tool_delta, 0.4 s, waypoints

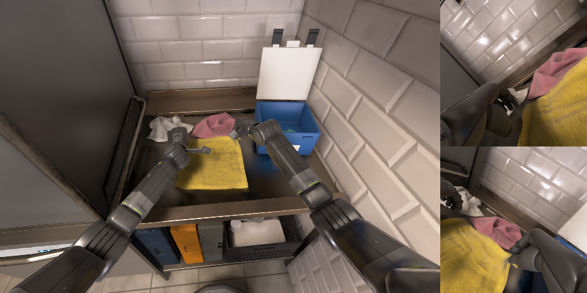R 68 552 592, -21 95 25, -22 -29 93, 0, tips 15 46 125, 23 54 127, 7 55 128, -12 47 121, -27 49 110. L -157 582 598, -8 85 52, 13 53 -84, 22, tips 15 -28 124, 21 -65 125, 4 -66 125, -13 -66 121, -27 -68 110. Base. Head -6 46. Camera 1476, 0 72 70, 100 0 0

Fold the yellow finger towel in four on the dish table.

R500500500t506539479i496475489m497484491r500500500l500500500 L499499501500500500500t500500500i500500500m500500500r500500500l500500500 E500500
